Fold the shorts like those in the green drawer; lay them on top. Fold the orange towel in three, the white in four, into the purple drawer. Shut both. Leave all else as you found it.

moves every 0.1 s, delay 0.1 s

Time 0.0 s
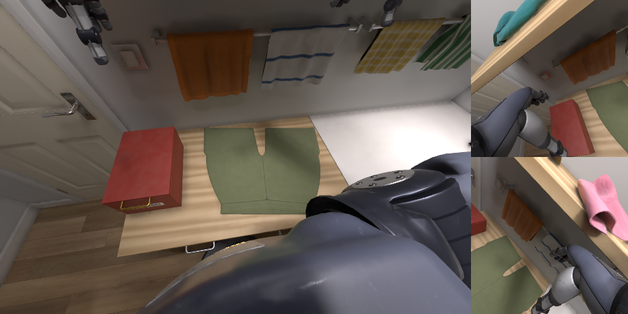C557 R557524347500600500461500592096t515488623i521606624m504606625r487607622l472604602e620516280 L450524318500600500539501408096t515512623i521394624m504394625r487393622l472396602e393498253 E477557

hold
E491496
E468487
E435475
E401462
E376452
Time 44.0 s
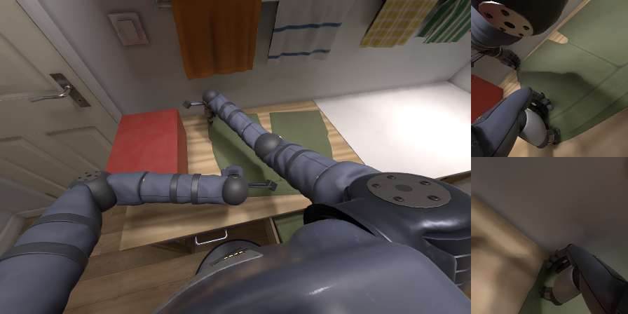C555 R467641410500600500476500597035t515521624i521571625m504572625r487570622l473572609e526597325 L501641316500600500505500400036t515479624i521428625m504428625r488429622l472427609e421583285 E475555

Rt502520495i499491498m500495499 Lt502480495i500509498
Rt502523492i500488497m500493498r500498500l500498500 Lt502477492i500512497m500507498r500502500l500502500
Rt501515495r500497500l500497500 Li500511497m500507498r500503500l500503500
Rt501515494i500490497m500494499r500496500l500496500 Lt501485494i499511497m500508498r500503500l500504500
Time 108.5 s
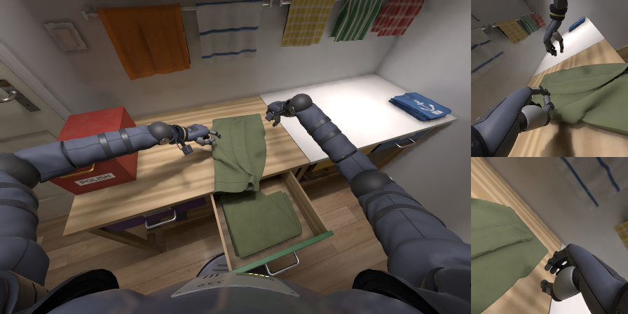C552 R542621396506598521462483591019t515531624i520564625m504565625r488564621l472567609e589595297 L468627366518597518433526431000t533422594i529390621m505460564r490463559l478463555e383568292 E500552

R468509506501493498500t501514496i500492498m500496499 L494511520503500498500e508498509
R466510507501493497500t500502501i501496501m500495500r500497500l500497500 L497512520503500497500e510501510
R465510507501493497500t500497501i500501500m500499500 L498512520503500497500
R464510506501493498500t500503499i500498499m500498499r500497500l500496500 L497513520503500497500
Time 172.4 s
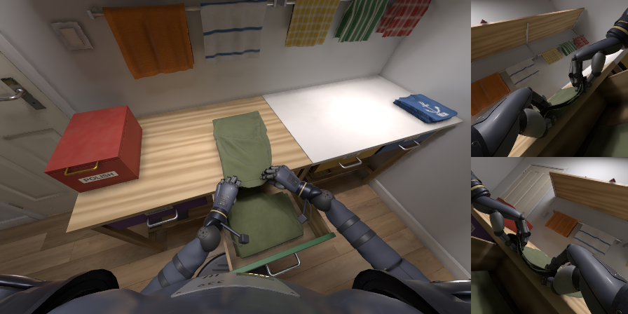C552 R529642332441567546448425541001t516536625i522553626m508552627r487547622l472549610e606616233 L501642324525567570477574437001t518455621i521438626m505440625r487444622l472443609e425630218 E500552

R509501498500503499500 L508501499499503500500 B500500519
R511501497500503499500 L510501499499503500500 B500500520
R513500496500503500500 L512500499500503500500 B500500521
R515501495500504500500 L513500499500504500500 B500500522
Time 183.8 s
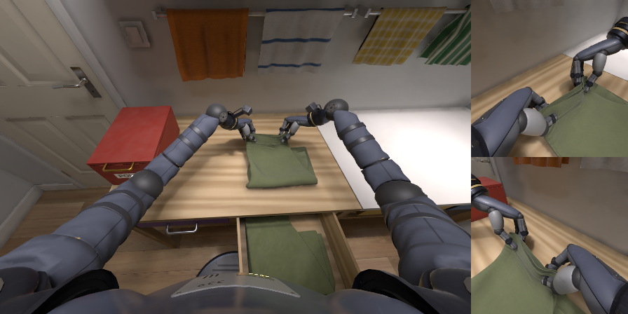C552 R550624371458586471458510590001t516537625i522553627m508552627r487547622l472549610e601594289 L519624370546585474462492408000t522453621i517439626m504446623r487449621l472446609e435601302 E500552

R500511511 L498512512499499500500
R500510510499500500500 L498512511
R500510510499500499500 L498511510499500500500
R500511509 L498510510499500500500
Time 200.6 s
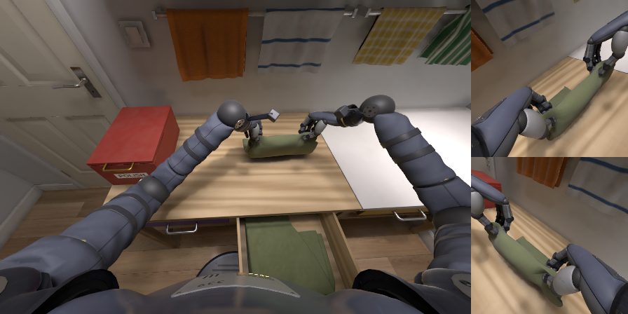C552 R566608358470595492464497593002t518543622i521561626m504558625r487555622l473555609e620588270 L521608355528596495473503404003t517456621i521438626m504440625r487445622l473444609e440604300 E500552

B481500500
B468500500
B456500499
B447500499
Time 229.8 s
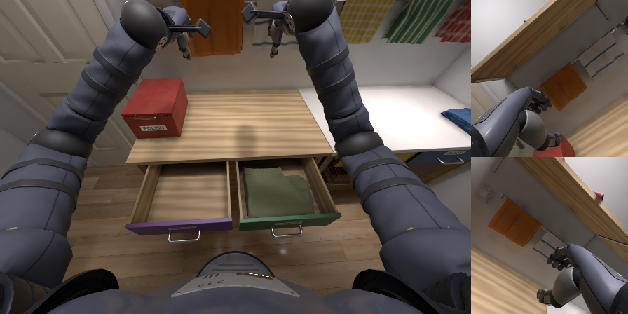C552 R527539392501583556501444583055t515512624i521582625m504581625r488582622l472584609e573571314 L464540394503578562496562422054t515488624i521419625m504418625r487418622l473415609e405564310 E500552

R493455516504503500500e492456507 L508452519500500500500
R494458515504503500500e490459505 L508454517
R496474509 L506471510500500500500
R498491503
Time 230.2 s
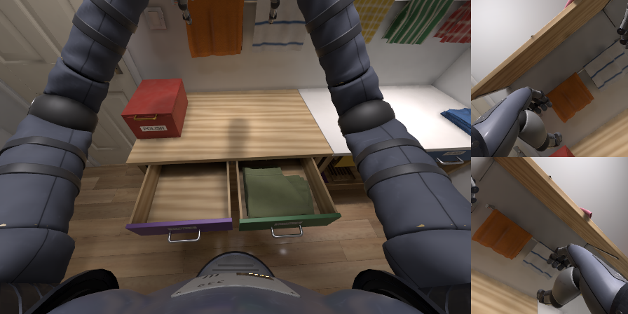C552 R525522399503580560503440580055t515512624i521582625m504581625r488582622l472584609e568554317 L467522401503579561496561421054t515488624i521419625m504418625r487418622l473415609e416548315 E500552

L499500501
R500500500
hold
hold
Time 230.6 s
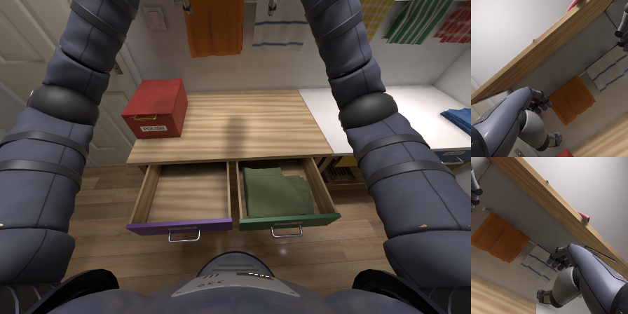C552 R524518400503579561504439579055t515512624i521582625m504581625r488582622l472584609e567552317 L468518403503579561496561421055t515488624i521419625m504418625r487418622l473415609e417547315 E500552

hold
R501500500
R501500500
hold
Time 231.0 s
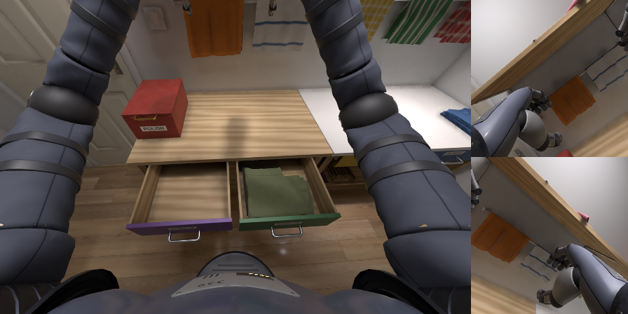C552 R525518400503579561504439579055t515512624i521582625m504581625r488582622l472584609e567552317 L468517403503579561496562421055t515488624i521419625m504418625r487418622l473415609e417547315 E500552

hold
hold
B506500501
B516500503
B528500505
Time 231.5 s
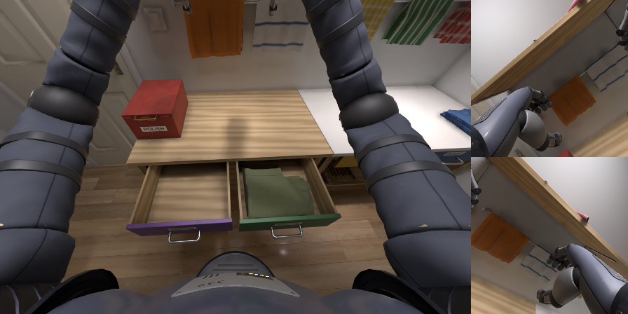C552 R525517400503579562504438579055t515512624i521582625m504581625r488582622l472584609e568552317 L468517403503579562496562422055t515488624i521419625m504418625r487418622l473415609e417547316 E500552

B539500507
B548500509
B555501510
B559501511
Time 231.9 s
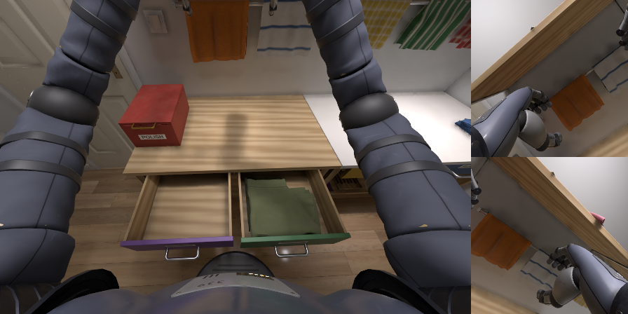C552 R525518400503579561504439579055t515512624i521582625m504581625r488582622l472584609e568552314 L468517403503579562496562421055t515488624i521419625m504418625r487418622l473415609e417547313 E500552

L500500500 B562501510
B562500509
B560500510
B555501510
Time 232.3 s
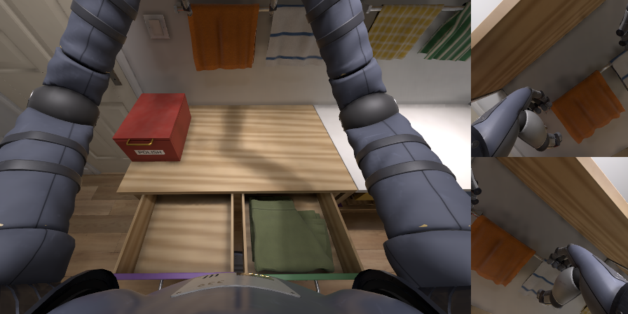C552 R525518400503579561504439579055t515512624i521582625m504581625r488582622l472584609e568552317 L468518403503579561496562421055t515488624i521419625m504418625r487418622l473415609e417547315 E500552

B549501510
B540500506
B530500504
B518500503
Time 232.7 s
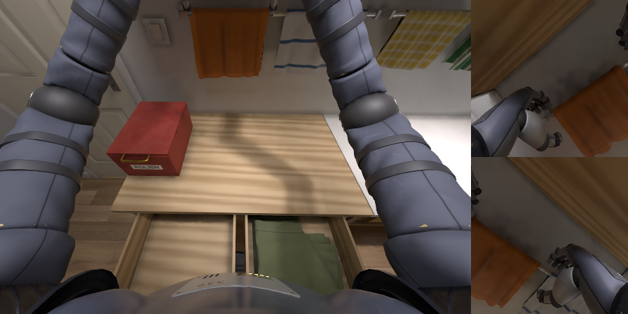C552 R525518400503579561504439579055t515512624i521582625m504581625r488582622l472584609e568552315 L468518403503579561496561421055t515488624i521419625m504418625r487418622l473415609e418547313 E500552

B507500502
hold
hold
hold
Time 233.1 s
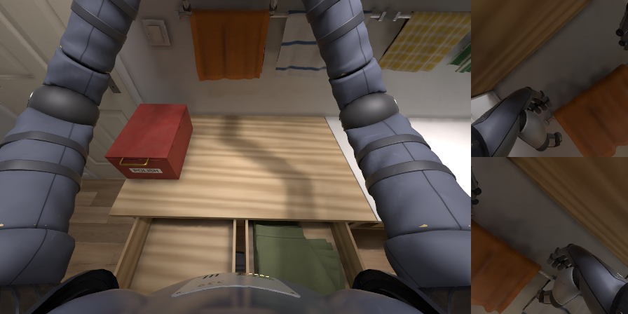C552 R525518400503579561504439579055t515512624i521582625m504581625r488582622l472584609e568552317 L468518403503579561496562421055t515488624i521419625m504418625r487418622l473415609e417547316 E500552

hold
hold
hold
hold
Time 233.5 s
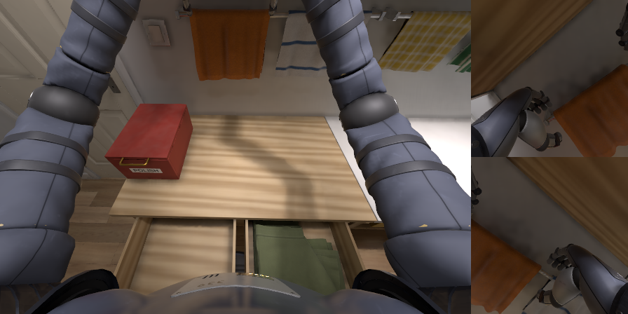C552 R525518400503579561504439579055t515512624i521582625m504581625r488582622l472584609e567552317 L468518403503579561496561421055t515488624i521419625m504418625r487418622l473415609e417547315 E500552

hold
hold
R500501503 L500501503l500501500
R499502513 L500502513
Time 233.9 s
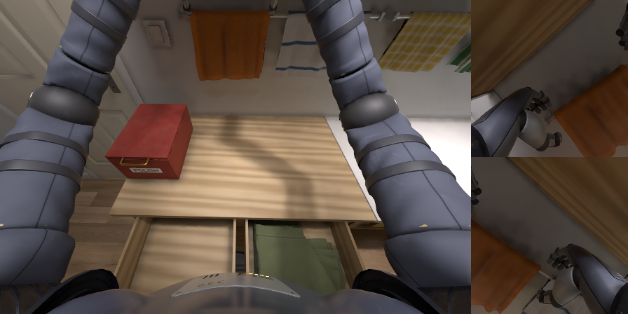C552 R525518400503579561504439579055t515512624i521582625m504581625r488582622l472584609e568552317 L468518403503579561496562421055t515488624i521419625m504418625r487418622l473415609e417547315 E500552

R497502524t500502500i500499500m500499500r500499500l500499500 L500502524t500499500m500501500r501501500
R496503531t500501500 L500503530
R496503533 L500504531i500501500l499501500
R496505530i500499500 L500506529m500501500r500501500
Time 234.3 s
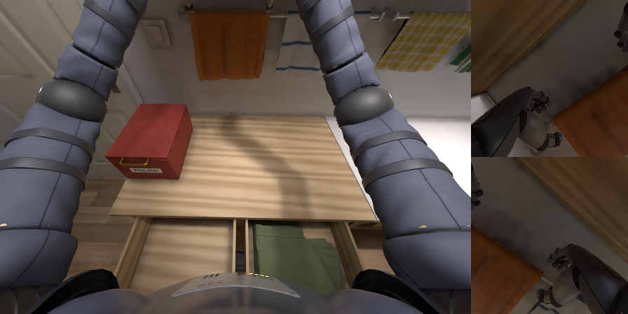C552 R524519411503579561504439579053t515513624i521581625m504581625r488581622l472583609e564549318 L468519413503579561496561421054t515487624i521419625m504419625r488419622l473416609e422545317 E500552

R497506527501499500500t500501500r500499500l500499500 L500507526t500499500
R498510523m500499500 L500509522i500501500m500501500
R499512519 L500512519r500501500l500501500
R500514516t500505499i500497500m500498499 L500515516t500499500m500501500
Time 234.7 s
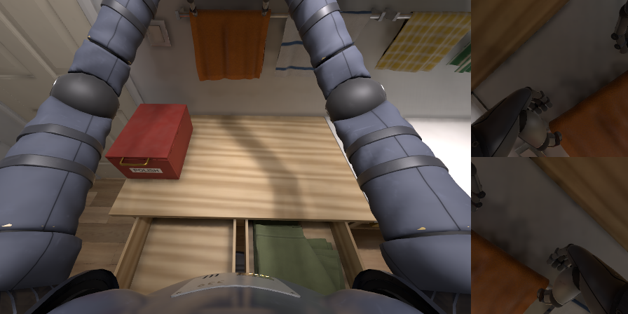C552 R523522422503579561503439579052t515513624i521580625m504580625r488581622l472582609e557546318 L468522424503579561496561421052t515487624i521420625m504420625r488419622l472417609e429543318 E500552

R501515513t500501500i500499500m500499500r500499500l500499500 L500516513r500501500
R500514510t500505500i500497500m500498500 L501513510t500495500i500503500m500502500
R500511508t500500501i500500501m500500501r500499500 L501511508t500500501i500500501m500501500r500501500l500501500
R500509507t500499500 L500509506t500496500i500502500m500502500
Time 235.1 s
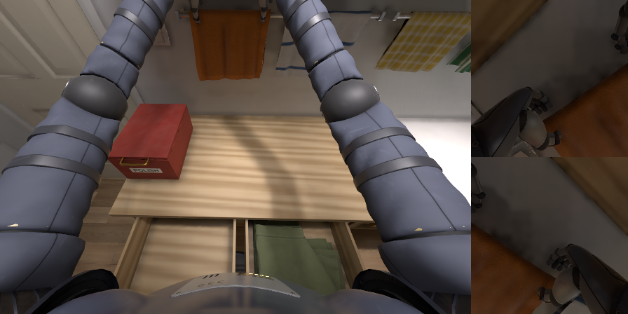C552 R523528427503579561503439579047t515517624i521578625m504578625r488580622l472581609e555547318 L469528429503579561496561421048t515484624i521421625m504421625r488420622l472418609e432544318 E500552

R500508505 L500508505t500501500i500501500m500501500
R500505503 L500504503i500501500m500500499
Ri500500499m500499499 Lm500499500
hold
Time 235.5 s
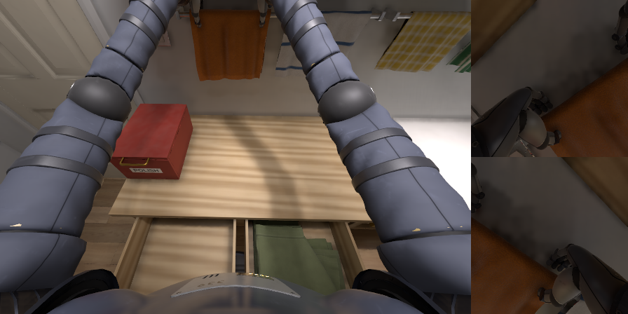C552 R523531429503579561503438579049t515515624i521579626m504579626r488580622l472581609e554547318 L469531431503579561496561421047t515484624i521422625m504422625r488421622l472419609e434545319 E500552

hold
hold
L500500500
R500499501
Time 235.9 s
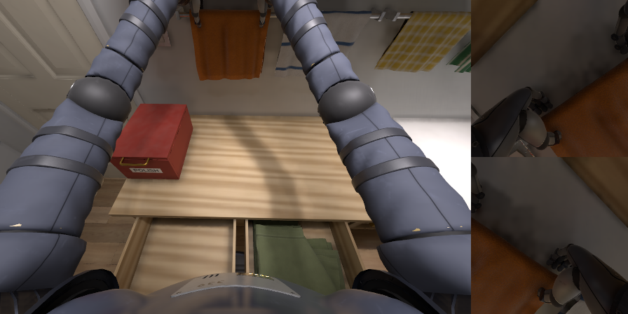C552 R523531429503579562503438579048t515515624i521579625m504578625r488580622l472581609e554547318 L469531431503579561496562421048t515485624i521422626m504421625r488421622l472419609e433545319 E500552

R499499500
hold
hold
hold
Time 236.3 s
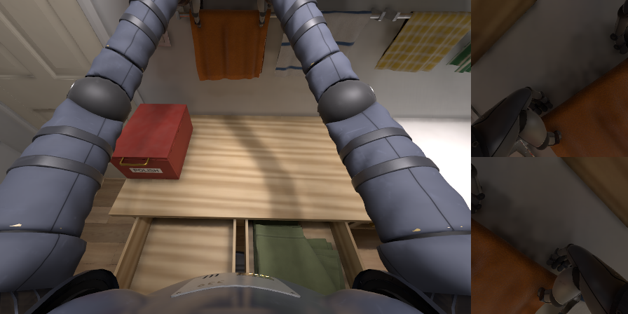C552 R522531429503579562503438579048t515515624i521579625m504578625r488580622l472581609e554547318 L469531431503579561496561421048t515485624i521422626m504421625r488421622l472419609e434545319 E500552

L500500500
hold
hold
hold
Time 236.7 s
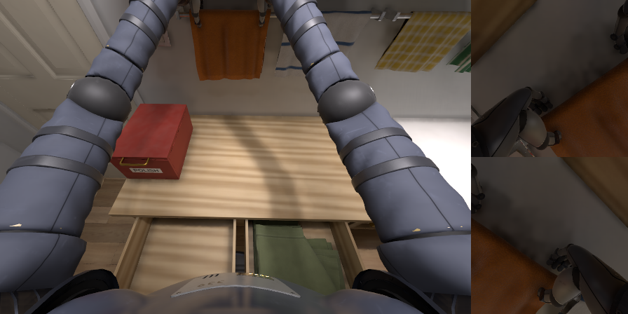C552 R522531429503579562503438579048t515515624i521579625m504578625r488580622l472581609e554547318 L469531431503579561496561421048t515485624i521422626m504421625r488421622l472419609e434545319 E500552

hold
hold
hold
hold
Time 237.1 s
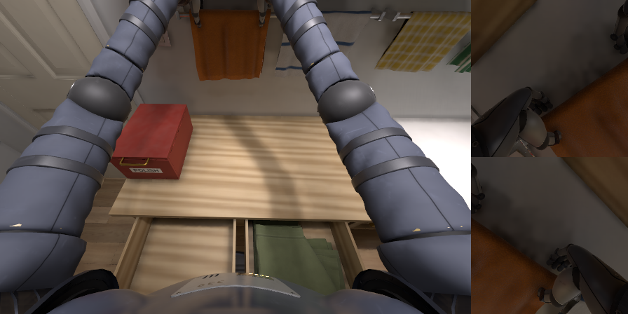C552 R523531429503579562503438579048t515515624i521579625m504578625r488580622l472581609e554547318 L469531431503579561496561421048t515485624i521422626m504421625r488421622l472419609e434545319 E500552

R500500500
hold
hold
hold
hold
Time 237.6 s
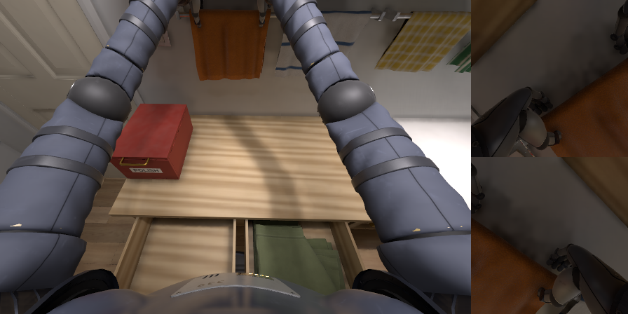C552 R523531429503579562503438579048t515515624i521579625m504578625r488580622l472581609e554547318 L469531431503579561496561421048t515485624i521422626m504421625r488421622l472419609e434545319 E500552

hold
Rt500505500i500495500m500496500r500495500l500495500 Lt500495500i500506500m500505500r500505500l500506500
hold
Rm500496500r500494500l500495500 Lt500495500i500506500m500505500r500505500l500506500
Rt500504500i500496500m500496500r500494500l501495500 Lt500496500i500506500m500505500r500505500l500505500
Rt500504500i500496500m500496500r500494500l501495500 Lt500496500i500506500m500505500r500505500l500505500
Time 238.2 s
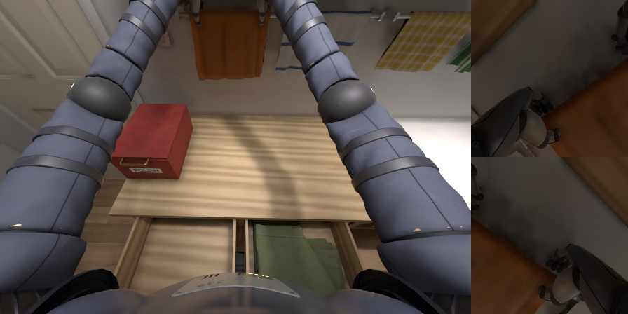C552 R523531429503579562503438579040t515519624i521574625m504574625r488575622l472576609e554547318 L469531431503579561496561421039t515480624i521428626m504426625r488425622l473425609e434545319 E500552

Ri500496500m500496500r500494500l500495500 Lt500496500i500507500m500505500r500505500l500505500
Rt500504500i500496500m500496500r500494500l500495500 Lt500496500i500507500m500505500r500505500l500505500
Rt500504500i500496500m500496500r500494500l500495500 Lt500495500i500507500m500505500r500505500l500505500
Rt500504500i500496500m500496500r500494500l500495500 Lt500495500i500507500m500505500r500505500l500505500
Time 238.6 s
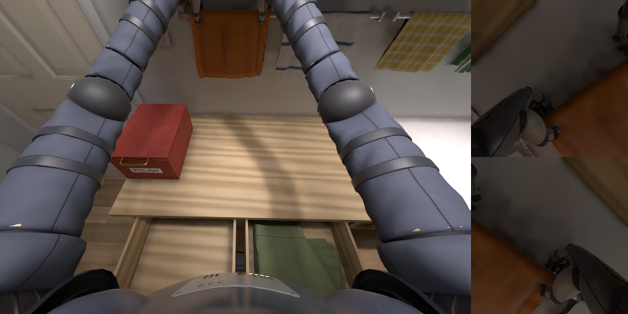C552 R522531429503579562503438579032t515523624i521570625m504569625r488567622l472570609e554547318 L469531431503579561496561421028t515476625i521435626m504432625r488431622l473431609e434545319 E500552

Rt500505500i500496500m500496500r500494500l500495500 Lt500495500i500507500m500505500r500505500l500505500
Rt500505500i500496500m500496500r500494499l500495500 Lt500495500i500508499m500505500r500505500l500505500
Rt500506499i500496500m500496500r500494499l500495500 Lt500494500i500509499m500505500r500505500l500505500
Rt500507499i500496500m500496500r500494499l500495500 Lt500493500i500505499m500506500r500506500l500505500
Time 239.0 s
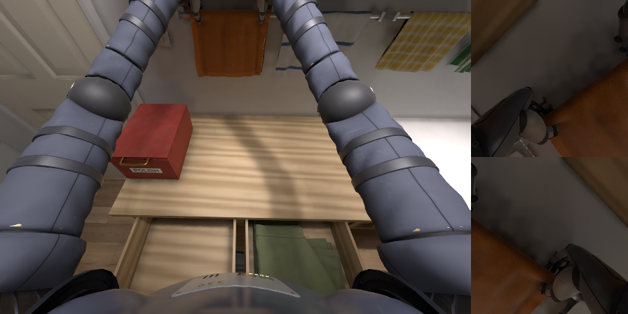C552 R522531429503579562503438579024t515526625i521565625m504565625r488561622l472564609e554547318 L469531431503579562496562421020t515473625i521440627m504438626r488437622l473437609e434545319 E500552

Rt500503499i500496500m500496500l500495500 Lt500497499m500506499r500506500l500505500
Ri500496500m500496500r500499499l500494500 Lm500507499r500507499l500505500
Ri500496500m500495500l500494500 Lm500508499r500508499l500505500
Ri500496500m500495500l500494500 Lr500503499l500505500
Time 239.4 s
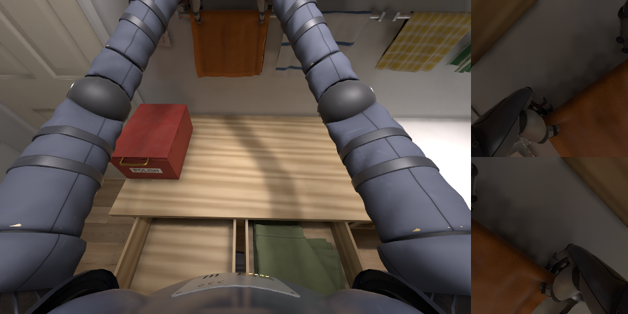C552 R522531429503579562503438579020t515525625i521560625m504560625r487559622l472558609e554547318 L469531431503579562496562421018t515474625i522441627m504441626r487441623l473443609e434545319 E500552

Rt500503500i500495500m500495500l500494500 Lt500494499i499506498m500503498r500504498l500505500
Ri500494500m500494500l501495500 Lt500489498i499509497m500504497r501505498
Ri500493499m500493499 Lt501488497i499509497l500501500
Ri500492499m500497499 Lm501505498r501504498l501502499
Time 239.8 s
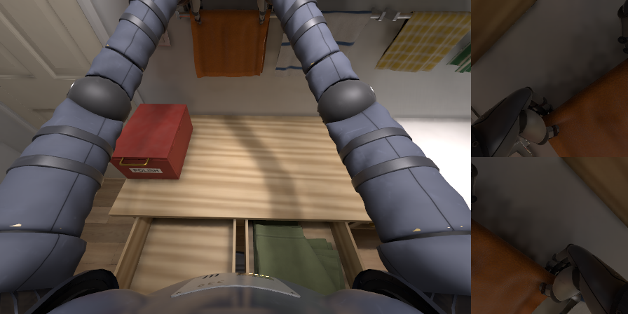C552 R522531429503579562503438579018t515524625i521558626m504558627r487560622l472551610e554547318 L469531431503579562496562421017t515474625i521442627m504442627r487442623l472447610e434545318 E500552

Rt500508499i500495498m501496498 Lr501505498
Rt501514497i499492497m501494497 L500500499500499499500
Rt501519496i499490496m501493497 Lr500504498l500501500
Rt501514497i499492497m500494497
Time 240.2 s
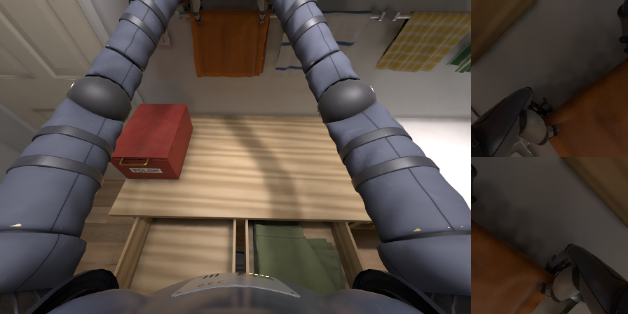C552 R523531429503579562503438579017t515525625i522557627m504557627r487559621l473549610e554547318 L469531431503579562496562421016t515473625i521442627m504442627r487442623l472448609e434545318 E500552

hold
hold
Rm500494498
Ll500502499
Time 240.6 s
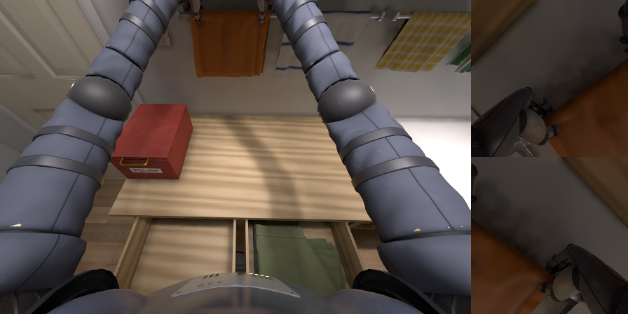C552 R523531429503579562503438579017t515525625i521557626m504557627r487559622l473550610e553547318 L469531431503579562496562421016t515473625i521442627m504442627r487441623l472447610e434545319 E500552

hold
hold
hold
R500500499 L500499498
R500499498 L500499497
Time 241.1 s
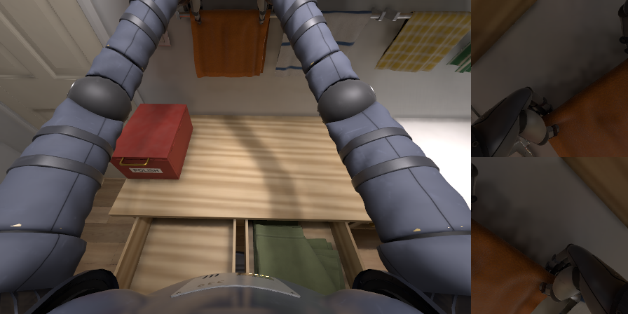C552 R523531429503579562503438579017t515525625i521557626m503557627r487559622l473550610e553547318 L469531431503579562496562421016t515473625i521442627m504442627r487441623l472447609e434545319 E500552

R500498498 L500498497
R501498497 L500497496
R501497496 L500496496
R500496496 L500496495
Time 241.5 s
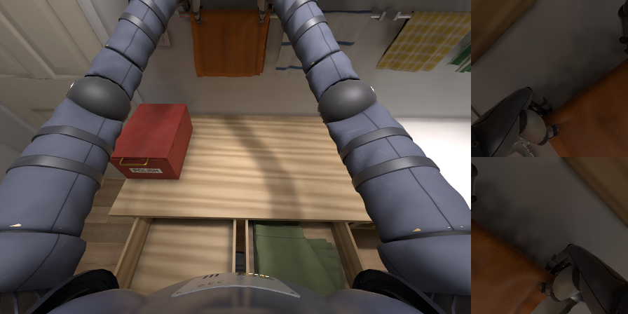C552 R523531429503579561503439579017t515525625i521557626m503557627r487559622l473550610e554547317 L469531431503579561496561421016t515473625i521442627m504442627r487441623l472447609e434545318 E500552

R500495495 L500495494
hold
R500494494 L500494494
L500493493
R500493494
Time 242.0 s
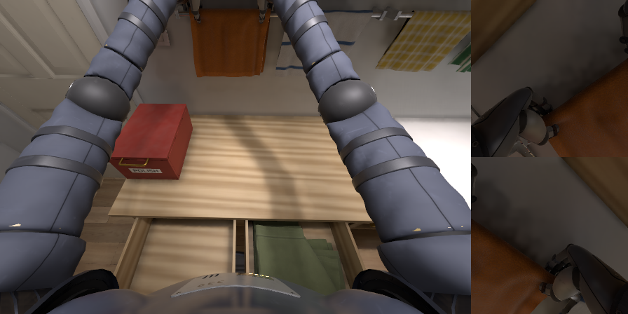C552 R523530428503579561503439579017t515525625i521557626m503557627r487559622l473550610e554547317 L469531430503579561496561421016t515473625i521442627m504442627r487441623l472447609e433545317 E500552

R500493493 L500492493
R500492493 L500492492
L500491492
R500491492 L500490491
Rt501515497i499491497m501493497
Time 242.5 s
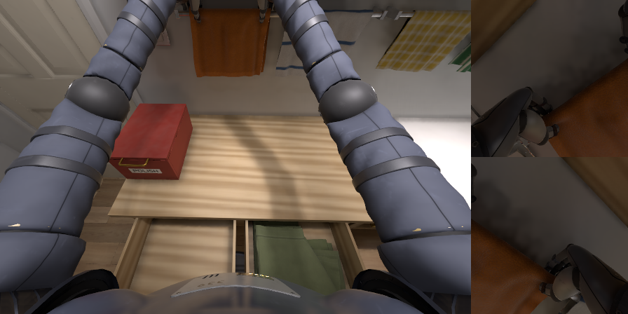C552 R523530428503579561503439579017t515525625i521557626m503557627r487559622l473549610e554547316 L469531430503579561496561421016t515473625i521442627m504442627r487441623l472447609e433545317 E500552

R500490491t501516496i499490497 L500490491r501504498
Rt501517496i499489497 L500489490
R500489491t501519495i499488496m501492496 Lt500489498
R500489490t501520495l500499499 L501488489r500503499
R500489490i499488496m500491496
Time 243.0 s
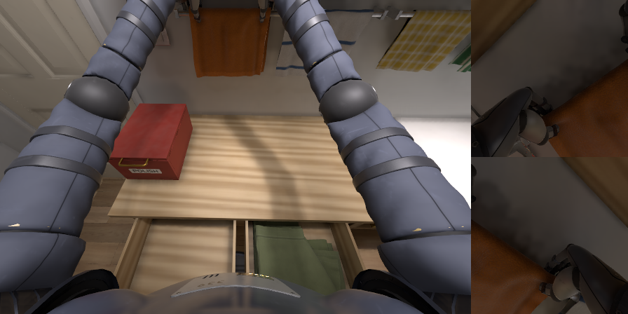C552 R523530427503579561503439579017t515525625i521557627m504557627r487559622l473549610e554547316 L469530429503580561496561421017t515473625i521442627m504442627r487441623l472448609e433545317 E500552

R500488489 L500487489
L500487488
R500487489l500501500 L501487488i500510497
R500487488 L501487487t501487497r501504499
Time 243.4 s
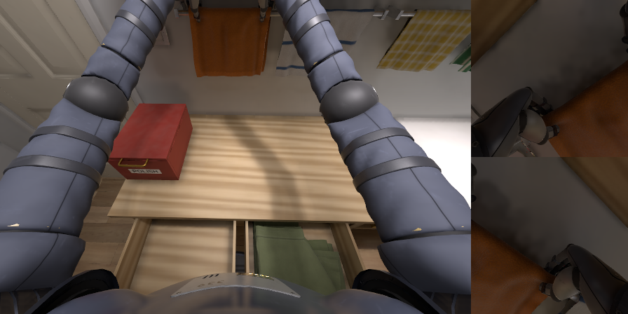C553 R523530427503580560503439580017t515525625i521557627m503557627r487559622l473548609e555547315 L469530428503580560497560420018t515474625i521442627m504441627r487441623l472449609e432545316 E500552

R500486487i499488496 L501486487t501486497i499511497m500507497
R500486487r500499500 L501486487t501484496
R500486487i499487496l499501500 L501486486t501482496i498513496
R500488488t501522495r500499500 L500487487t501480495m500509496r500504498
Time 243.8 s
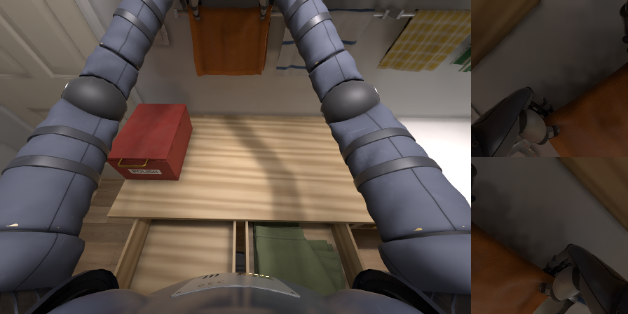C553 R523528425503579561503439579016t515524626i521555627m503556627r487559621l473549609e555547315 L469528427503579561497561421019t515475625i521442627m504441627r487442622l472449609e432545316 E500552

R500495494r500499500 L499494493t501482495i499512496
R499501502m501496499 L500501503i500509497
R500503505i500492497r500499500 L500503505
Rt501513496m501495499 Lt501488497
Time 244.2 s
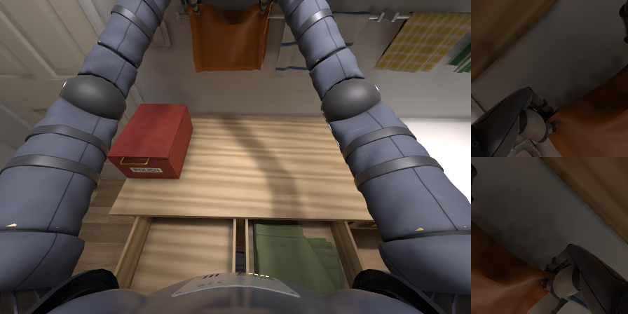C552 R522526425503579561503438579002t515534624i521551626m504551625r487558621l472550609e555546318 L469526427503579561497561421004t515466624i521448626m504447625r487446621l472449609e431544318 E500552

Ri500491497r500499500 Lm500504499
hold
Rt500514496r500499500 Lt501487496i499510496
Rt500515496i498491497m500495498 Lm501505498
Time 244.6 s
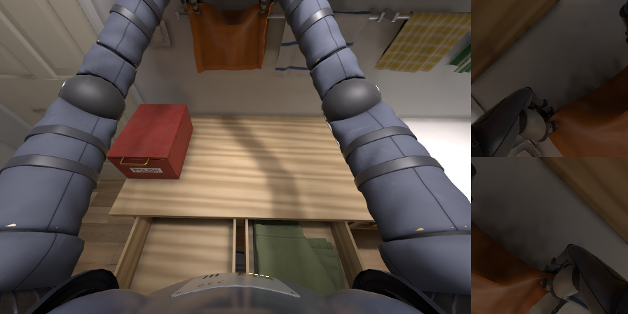C552 R523525425503579562503438579002t516533625i522550626m505550626r487557621l472550609e555546318 L468525427503579562497562421004t516466624i522447626m503447625r487446621l472449609e431544319 E500552

Rr500499500
hold
R500500499t501516495m500495498r500499500
hold
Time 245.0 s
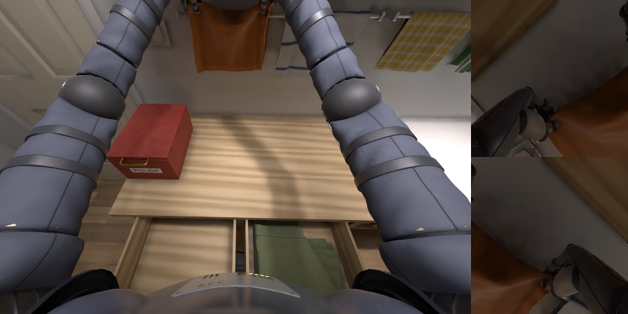C552 R523525425503579562503438579002t515533625i521550625m504550626r487556621l472550609e555546318 L469525427503579562497562421003t516466624i522448626m504448626r487446621l472449609e431544318 E500552

R500501501r500499500
hold
Rr500499500
hold
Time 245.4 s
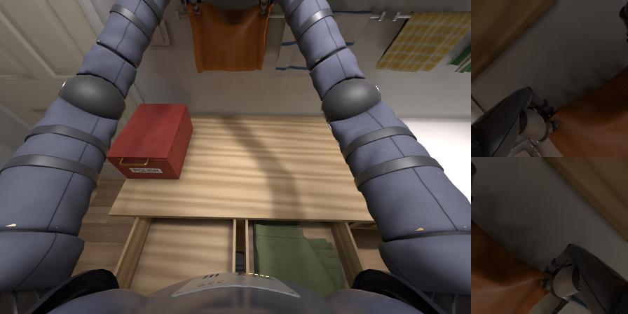C552 R523525425503579561503438579002t515533625i521550625m504549626r487555621l472550609e555546318 L469525427503579561497562421003t516466624i522448626m504448626r487446621l472449609e431544318 E500552

Rr500499500
hold
Rr500499500
hold
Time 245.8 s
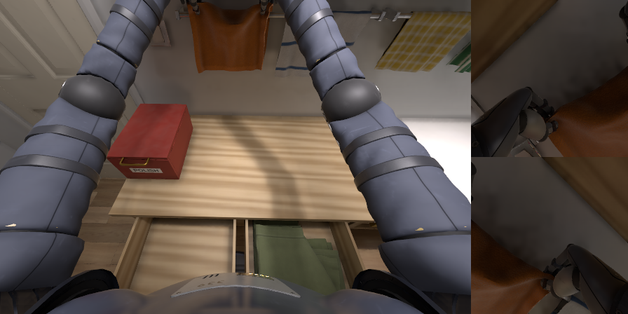C552 R523525425503579562503438579002t515533625i521550625m504549626r487554621l472550609e555546318 L469525427503579562497562421003t516466624i522448626m504448626r487446621l472449609e431544318 E500552

Rr500499500
hold
Rr500499500
hold
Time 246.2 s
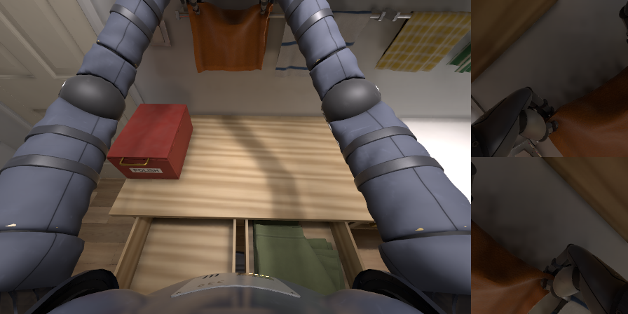C552 R523525425503579562503438579002t515533625i521550625m504549626r487553621l472550609e555546318 L469525427503579562497562421003t516466624i522448626m504448626r487446621l472449609e431544318 E500552

Rr500499500
hold
R500500499t502523492i499487495m501493497r500498499 L500500499t501480493i498514495m500506497
R501501496t503534485i498481491m501490494r501496499 L499501496t503469486i497520491m501510495r501502499
R501503493t504538481i498479489m501489493r501496498l501500500 L499503493t504465483i496522490m501511495l501501500e490503499
